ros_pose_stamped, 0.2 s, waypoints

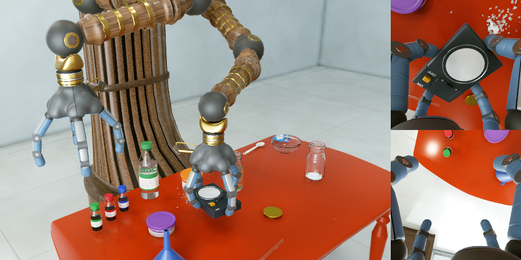R 560 -541 275, 0 1 -100, 95 -32 0, 170, tips 0 -94 179, 95 0 179, 0 95 179, -95 1 179. L 687 -212 74, 0 0 -100, -99 15 0, 136, tips 0 77 179, 54 0 178, 0 -79 178, -55 -1 178. Camera 1439 -895 689, -72 59 -37, 64 77 -2
right_pose: {position: {x: 0.5604, y: -0.5414, z: 0.2752}, orientation: {x: -0.813, y: -0.582, z: -0.002, w: 0.002}}
right_gripper: {position: 0.1696}
right_thumb: {thumb_x: 0.0000, thumb_y: -0.0943, thumb_z: 0.1790}
right_index: {index_x: 0.0946, index_y: -0.0001, index_z: 0.1790}
right_middle: {middle_x: 0.0002, middle_y: 0.0949, middle_z: 0.1791}
right_ring: {ring_x: -0.0946, ring_y: 0.0005, ring_z: 0.1792}
left_pose: {position: {x: 0.6875, y: -0.2115, z: 0.0738}, orientation: {x: 0.651, y: -0.759, z: -0.002, w: 0.001}}
left_gripper: {position: 0.1356}
left_thumb: {thumb_x: 0.0000, thumb_y: 0.0766, thumb_z: 0.1786}
left_index: {index_x: 0.0540, index_y: -0.0005, index_z: 0.1784}
left_middle: {middle_x: 0.0001, middle_y: -0.0787, middle_z: 0.1785}
left_ring: {ring_x: -0.0552, ring_y: -0.0006, ring_z: 0.1784}

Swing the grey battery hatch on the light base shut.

right_pose: {position: {x: 0.5604, y: -0.5414, z: 0.2750}, orientation: {x: -0.813, y: -0.582, z: -0.001, w: 0.002}}
right_thumb: {thumb_x: 0.0000, thumb_y: -0.0949, thumb_z: 0.1790}
right_index: {index_x: 0.0949, index_y: 0.0000, index_z: 0.1789}
right_middle: {middle_x: 0.0003, middle_y: 0.0948, middle_z: 0.1791}
right_ring: {ring_x: -0.0945, ring_y: 0.0005, ring_z: 0.1793}
left_pose: {position: {x: 0.6878, y: -0.2111, z: 0.0445}, orientation: {x: 0.651, y: -0.759, z: 0.000, w: -0.001}}
left_gripper: {position: 0.1206}
left_thumb: {thumb_x: 0.0000, thumb_y: 0.0552, thumb_z: 0.1767}
left_index: {index_x: 0.0250, index_y: -0.0013, index_z: 0.1684}
left_middle: {middle_x: 0.0001, middle_y: -0.0455, middle_z: 0.1745}
left_ring: {ring_x: -0.0252, ring_y: -0.0013, ring_z: 0.1684}
